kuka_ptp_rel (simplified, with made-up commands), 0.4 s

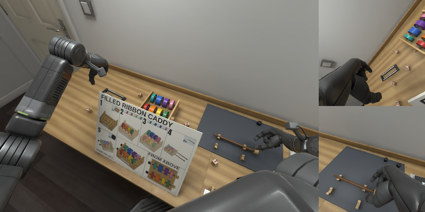R joints -40 20 59 116 61 -72 21, 178 -519 91, 21 45 -87, 67 -71 -20, 21, tips 15 22 124, 16 72 125, 6 44 74, -10 40 66, -21 39 60. L joints 63 9 -43 73 34 -77 -13, 633 47 261, 25 24 -94, -69 72 0, 42, tips 15 -8 124, 15 -86 125, 6 -44 75, -10 -40 66, -21 -39 60. Torso joints 382. Base. Head -20 50. Camera 63 -29 669, 60 -22 -77, -34 -94 0

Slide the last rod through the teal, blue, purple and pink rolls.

R: PTP_REL {A1 -0.41, A2 -2.15, A3 1.08, A4 -2.53, A5 1.23, A6 3.31, A7 -4.93}
R: GRIP(21.3)
L: GRIP(42.3)
